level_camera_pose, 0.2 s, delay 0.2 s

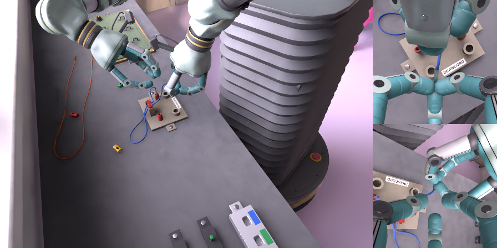R -119 396 522, 75 63 -17, 8 -35 -93, 21, tips 0 -18 147, 16 9 147, -16 9 147. L -59 444 513, -39 92 5, -34 -20 92, 1, tips 0 9 132, 8 -4 132, -7 -4 133. Base. Camera 527, -6 74 67, 100 8 0
R470599380575563483508465407021t500500500i500500500m500500500 L485611378461592505466480592001t500500500i500500500m500500500 B500500500

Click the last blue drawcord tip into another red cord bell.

R475603380574565484497479402021 L485611378461592505466480592000t500498499i498502498m502501498
